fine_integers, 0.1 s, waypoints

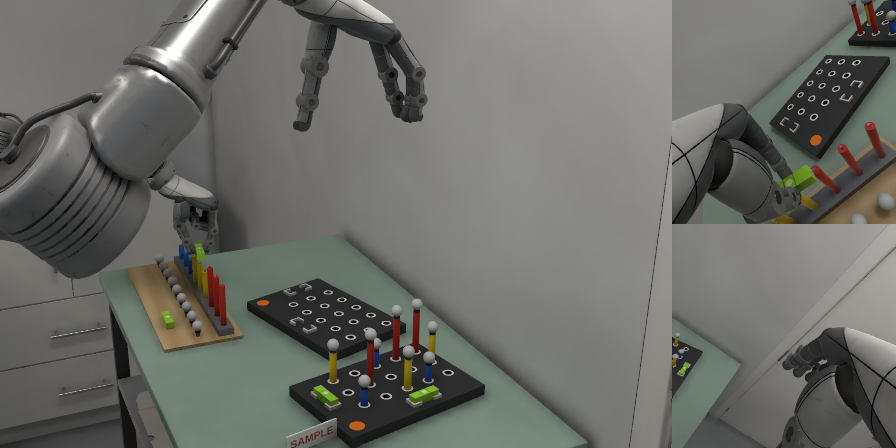R 539 -426 564, 0 0 -100, 100 0 0, 104, tips 9 -10 133, 25 112 135, 7 113 135, -11 113 131. L 539 288 140, 0 -1 -100, -99 12 0, 2, tips 16 -37 134, 17 -63 136, 7 -48 68, -11 -46 61. Base. Camera 148 -1282 792, 37 86 -36, 92 -40 0
53883,-42576,56400,-22200,-22213,43,10370,876,-997,13307,2489,11224,13492,652,11267,13535,-1138,11307,13135,53879,28843,13995,20756,-23515,36,231,1633,-3710,13416,1699,-6293,13554,695,-4829,6790,-1080,-4593,6061,0,0,0

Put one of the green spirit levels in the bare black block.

53863,-42572,56408,-22193,-22215,20,10370,877,-993,13308,2491,11222,13493,655,11266,13535,-1140,11305,13136,57323,24660,14528,20884,-23457,31,0,1714,-5110,12947,1913,-4987,13113,688,-4777,6808,-1078,-4588,6064,-22,-71,-10
